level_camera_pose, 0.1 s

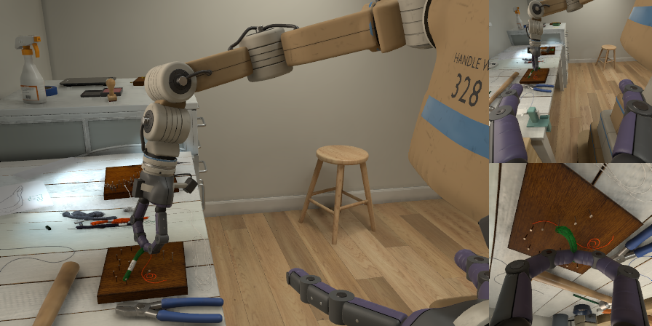R -184 408 702, -20 97 -16, 62 0 -78, 0, tips 0 -4 130, 0 10 131. L 117 199 308, -17 18 97, 98 -1 17, 126, tips 0 75 146, 0 -74 147. Camera 1210, 0 32 95, 100 0 0
R454602426480597484562500422000t500500500i500500500 L529550327483518597598499517126t500500500i500500500

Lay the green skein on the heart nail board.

R455606427480597484562500422000t500502499i500496498
